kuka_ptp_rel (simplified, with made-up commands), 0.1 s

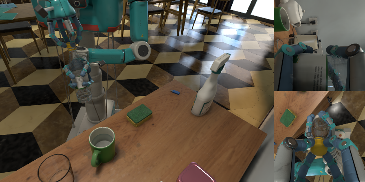R joints 102 14 -74 71 96 -80 -145, 457 101 303, 11 17 -98, -73 -66 -19, 24, tips 0 -20 122, 18 0 122, 0 18 122, -19 0 122. L joints 24 14 -56 100 -67 -80 -58, 510 127 194, 96 27 11, -26 61 75, 33, tips 0 25 120, 24 0 118, 0 -21 119, -19 0 118. Torso joints 527. Camera 964 330 544, -77 0 -64, -5 100 6

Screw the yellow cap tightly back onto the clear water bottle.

R: PTP_REL {A1 0.78, A2 0.12, A3 -1.09, A4 0.04, A5 1.07, A6 0.87, A7 6.77}
R: GRIP(9.1)
L: PTP_REL {A1 -0.01, A2 0.02, A3 0.00, A4 0.06, A5 0.00, A6 -0.01, A7 -0.03}
L: GRIP(17.8)
L: SET_thumb({thumb_x 0.0, thumb_y -1.5, thumb_z -0.4})
L: SET_index({index_x -0.9, index_y 0.0, index_z 0.1})
L: SET_middle({middle_x 0.0, middle_y 1.2, middle_z -0.5})
